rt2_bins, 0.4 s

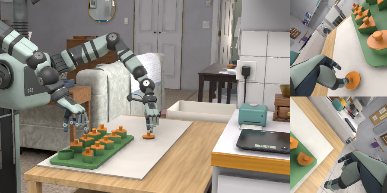R 531 -258 918, 0 0 -100, 99 15 0, 42, tips 12 2 105, 12 76 106, 6 36 62, -8 34 55. L 565 231 815, 0 -1 -100, -70 71 0, 18, tips 13 -18 104, 12 -60 105, 6 -37 62, -8 -34 55. Base. Camera 1400 -1431 1305, -45 87 -18, 89 46 2

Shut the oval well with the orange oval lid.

0 128 128 128 128 128 128 123 128 128 128 128 128 128 128 128 128 128 128 128 121 135 130 128 128 114 197 128 128 128 128 128 128 128 128 128 128 128 128 128 128 128
